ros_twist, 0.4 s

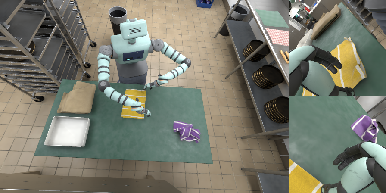R 621 -19 75, -5 -11 -99, 41 90 -12, 40, tips 13 13 104, 18 66 105, 3 66 106. L 389 75 77, -3 -14 -99, 9 99 -14, 41, tips 13 -13 104, 18 -65 105, 3 -66 105. Base. Camera 930 -180 1147, -40 17 -90, 27 96 7

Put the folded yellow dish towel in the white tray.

right_twist: {linear: {x: -0.034, y: -0.011, z: 0.022}, angular: {x: 0.06, y: -0.02, z: -0.43}}
right_gripper: {position: 0.040}
right_thumb: {thumb_x: 0.000, thumb_y: 0.000, thumb_z: 0.000}
right_index: {index_x: 0.000, index_y: 0.000, index_z: 0.000}
right_middle: {middle_x: 0.000, middle_y: 0.000, middle_z: 0.000}
left_twist: {linear: {x: 0.017, y: 0.021, z: 0.021}, angular: {x: 0.03, y: 0.06, z: 0.55}}
left_gripper: {position: 0.041}
left_thumb: {thumb_x: 0.000, thumb_y: 0.000, thumb_z: 0.000}
left_index: {index_x: 0.000, index_y: 0.000, index_z: 0.000}
left_middle: {middle_x: 0.000, middle_y: 0.000, middle_z: 0.000}
cmd_vel: {linear: {x: 0.000, y: 0.000}, angular: {z: 0.000}}
